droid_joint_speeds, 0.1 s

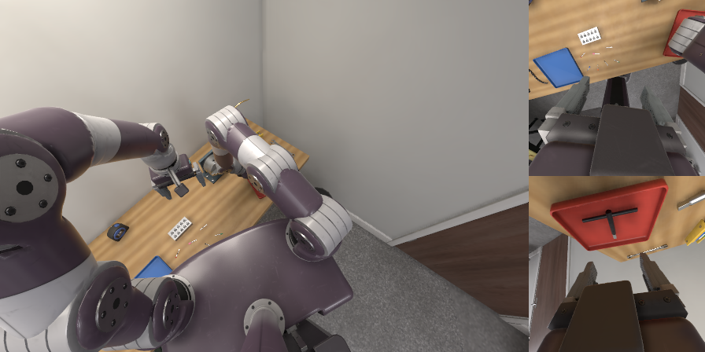R joints -18 75 -1 95 -67 43 -15, 457 -204 115, 7 -63 -77, 99 11 0, 80. L joints -22 6 12 122 0 40 22, 342 78 385, 0 0 -100, 0 -100 0, 94. Torso joints 923. Camera 3 -27 931, 44 -20 -87, -42 -91 0

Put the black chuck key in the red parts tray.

[-0.04, -0.22, -0.01, 0.15, 0.11, 0.04, -0.10, 0.15, 0.00, 0.00, 0.00, 0.00, 0.00, 0.00, 0.00, 0.00, 0.000]
